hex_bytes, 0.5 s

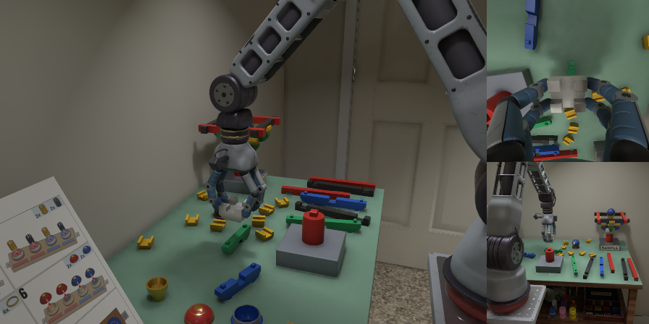R -22 370 801, -1 100 1, -89 -1 46, 50, tips 18 -33 146, 18 33 146, -18 33 146, -18 -33 146. Base. Camera 1263, -1 32 95, 100 2 0

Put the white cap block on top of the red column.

67F2F562C81A7F773AB70800800800800800800800800800800800800800800800
